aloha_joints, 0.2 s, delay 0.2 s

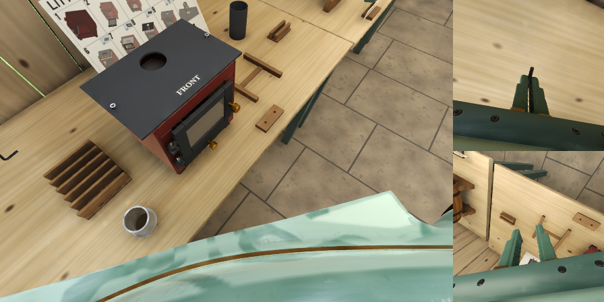R joints 88 68 -58 110 113 -121 7, 517 -401 331, 41 -15 -90, -85 31 -43, 24. L joints 78 58 -82 61 112 -91 72, 535 506 80, 1 0 -100, 67 -74 1, 4. Torso joints 302. Base. Head -14 64. Camera 140 -16 556, 43 -11 -90, -25 -97 0
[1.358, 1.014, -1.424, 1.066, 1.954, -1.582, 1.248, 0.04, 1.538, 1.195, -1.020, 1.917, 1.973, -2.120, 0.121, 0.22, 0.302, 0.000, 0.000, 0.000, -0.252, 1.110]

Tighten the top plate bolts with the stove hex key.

[1.269, 0.953, -1.306, 0.981, 1.899, -1.627, 1.231, 0.00, 1.496, 1.163, -1.024, 1.873, 1.942, -2.107, 0.098, 0.22, 0.343, 0.000, 0.000, 0.000, -0.252, 1.110]
